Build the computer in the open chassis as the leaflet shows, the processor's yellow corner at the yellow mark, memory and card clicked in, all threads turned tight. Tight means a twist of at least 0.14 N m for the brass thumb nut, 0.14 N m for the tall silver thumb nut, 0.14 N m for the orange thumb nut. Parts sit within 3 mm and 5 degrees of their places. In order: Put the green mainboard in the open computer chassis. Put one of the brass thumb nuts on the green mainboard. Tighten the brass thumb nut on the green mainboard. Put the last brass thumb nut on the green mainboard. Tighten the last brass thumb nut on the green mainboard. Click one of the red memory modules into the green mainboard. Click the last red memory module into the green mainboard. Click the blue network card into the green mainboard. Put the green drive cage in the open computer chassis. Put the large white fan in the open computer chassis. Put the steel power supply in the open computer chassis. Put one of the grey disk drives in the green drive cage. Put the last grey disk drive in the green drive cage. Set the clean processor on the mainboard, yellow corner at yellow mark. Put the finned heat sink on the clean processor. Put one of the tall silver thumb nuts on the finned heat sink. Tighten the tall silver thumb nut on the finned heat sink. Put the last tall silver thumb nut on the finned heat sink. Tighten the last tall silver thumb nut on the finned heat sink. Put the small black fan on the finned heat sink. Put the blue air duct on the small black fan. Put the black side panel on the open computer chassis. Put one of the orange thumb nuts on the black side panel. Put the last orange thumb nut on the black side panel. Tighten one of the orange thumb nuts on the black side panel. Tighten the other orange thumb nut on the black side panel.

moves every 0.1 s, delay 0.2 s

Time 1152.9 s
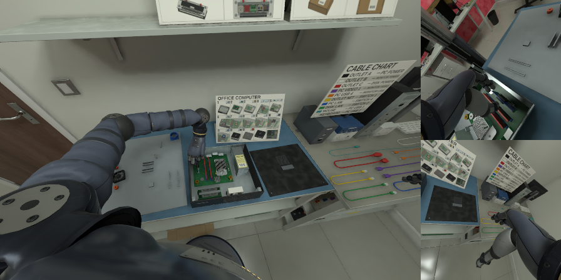C551 R629591280500600500536500593096t515488623i521606624m504606625r487607622l472604602e627552177 L476653352501600509514491599031t515476624i524431626m507430625r490460566l479461560e421582330

L453507514498463500500
L452511514498463499500
L452513514498464499500
L452514514499464499500
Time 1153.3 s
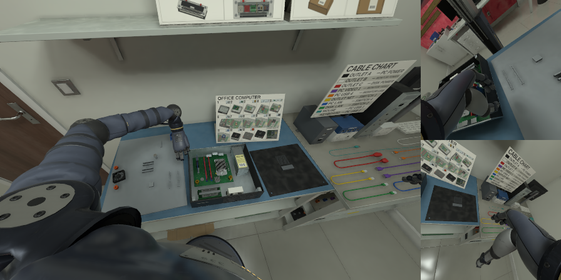C551 R629591280500600500536500593096t515488623i521606624m504606625r487607622l472604602e627552177 L455656358498600505459494591031t515476624i524431626m507430625r490460566l479461560e405581322

L452515514499464499500
L452515514499464498500
L454515513499466498500
L460513511500470498500
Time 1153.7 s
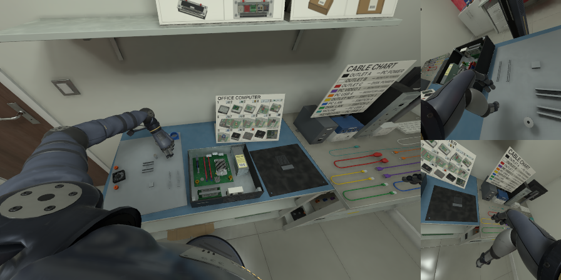C551 R629591280500600500536500593096t515488623i521606624m504606625r487607622l472604602e627552177 L434662364498600501418498557031t515476624i524431626m507430625r490460566l479461560e395581314

L468511509500476499500
L478508506500483499500
L487505504500490500500
L494502502
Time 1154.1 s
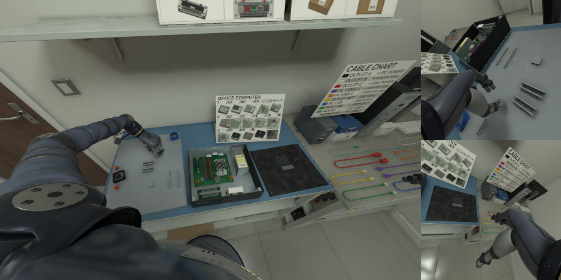C551 R629591280500600500536500593096t515488623i521606624m504606625r487607622l472604602e627552177 L420667368500600500403500523031t515476624i524431626m507430625r490460566l479461560e392582309

L499501501501499500500
hold
hold
hold
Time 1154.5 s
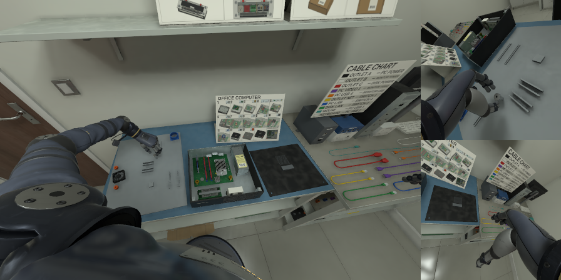C551 R629591280500600500536500593096t515488623i521606624m504606625r487607622l472604602e627552177 L419668369500600500402500519031t515476624i524431626m507430625r490460566l479461560e391582309

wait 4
L501499500
L502499500
hold
L500500500
hold
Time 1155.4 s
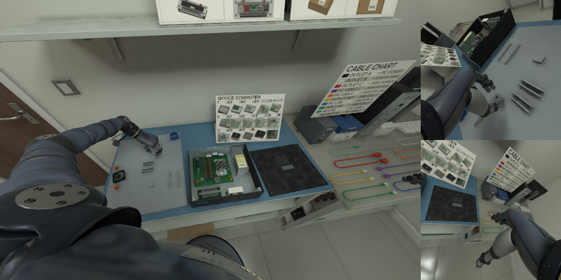C551 R629591280500600500536500593096t515488623i521606624m504606625r487607622l472604602e627552177 L419668369500600500402500519031t515476624i524431626m507430625r490460566l479461560e391582309

hold
L500502500
L500504500
L500508500
L500513500
L500513500
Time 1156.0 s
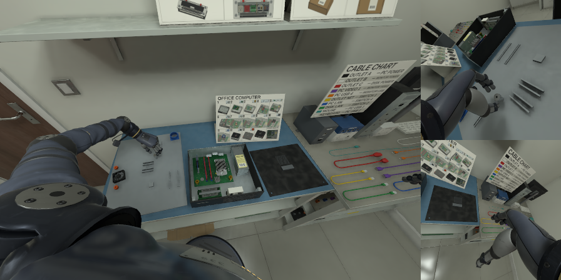C551 R629591280500600500536500593096t515488623i521606624m504606625r487607622l472604602e627552177 L419669369500600500402500519031t515476624i524431626m507430625r490460566l479461560e392583309

L500509500e505503505
L500505500
L500502500500500500500
hold
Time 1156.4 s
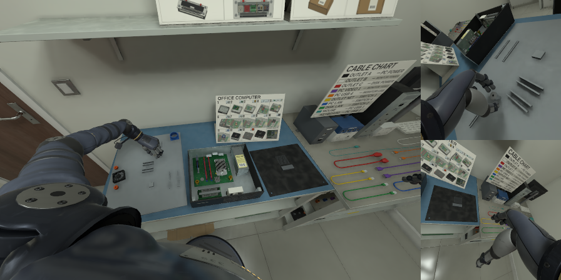C551 R629591280500600500536500593096t515488623i521606624m504606625r487607622l472604602e627552177 L419674369500600500402500519031t515476624i524431626m507430625r490460566l479461560e394585311

hold
Lt500498500i500502500m500501500
Lt500495500i500505500m500510500
Li500505500
Lt500496500i500506500m500505500
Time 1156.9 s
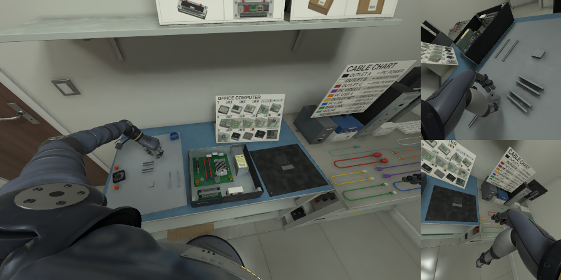C551 R629591280500600500536500593096t515488623i521606624m504606625r487607622l472604602e627552177 L419674369500600500402500519027t515474624i524433626m507432625r490460566l479461560e395585311

Lt500496500i500505500m500502500
Lt500496500
Lt500497499i500502499m500502499
Lt501485495i499508497m499508497r500500498l500499498
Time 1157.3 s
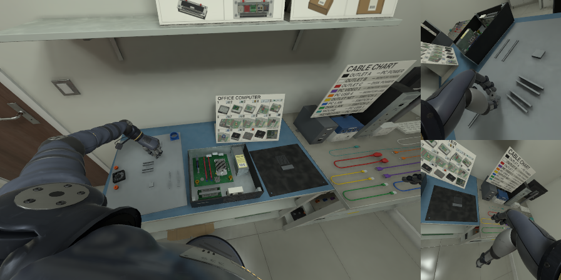C551 R629591280500600500536500593096t515488623i521606624m504606625r487607622l472604602e627552177 L419674369500600500402500519016t515469624i524438626m507439625r490460566l479461560e395585311

L500498500t502481493i498511496m499510496r500500497l501500497
L501495500t502483494m499508497l501500497
L505490501500497500500r500500497l501499497
L511486504500494500500r500500497l501500498
